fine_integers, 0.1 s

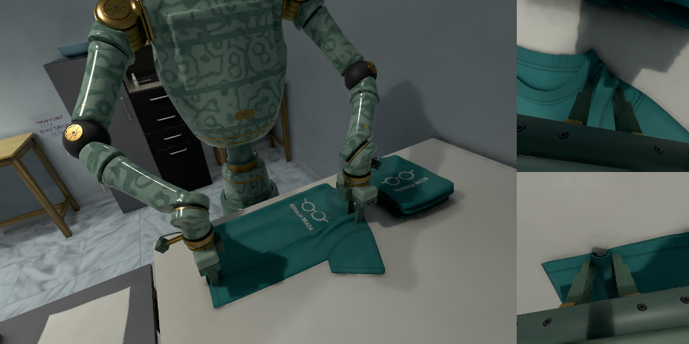R 412 -230 765, 0 -1 -100, -100 0 0, 28. L 410 195 764, 0 1 -100, 100 0 0, 29. Base. Camera 878 -210 1311, -81 25 -53, 37 92 -14
41206,-23022,76451,22220,-22130,112,2798,40998,19511,76436,-22150,-22173,-59,2861,0,0,0

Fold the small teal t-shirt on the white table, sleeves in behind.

40949,-23074,76217,22154,-22057,40,2505,40664,19605,76145,-22154,-22180,-22,2483,-5,16,1
